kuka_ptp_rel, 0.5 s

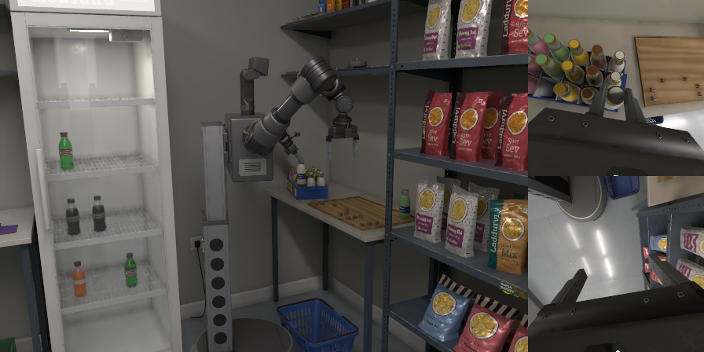R joints 148 40 -125 128 -69 37 -115, 398 -289 1203, -1 0 -100, 96 28 -1, 110. L joints 123 103 -116 110 -60 -9 -87, 437 621 1039, 62 0 -78, -1 -100 0, 29. Torso joints 788. Base. Camera -184 -2096 1499, 14 97 -20, 99 -15 -2

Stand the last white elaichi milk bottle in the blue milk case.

R: PTP_REL {A1 0.09, A2 -0.03, A3 0.02, A4 -0.09, A5 -0.06, A6 0.14, A7 -0.08}
L: PTP_REL {A1 -2.48, A2 -0.24, A3 -10.85, A4 -2.23, A5 13.44, A6 -1.55, A7 -4.14}
L: GRIP(18.8)
SET_torso({t1 -0.8})
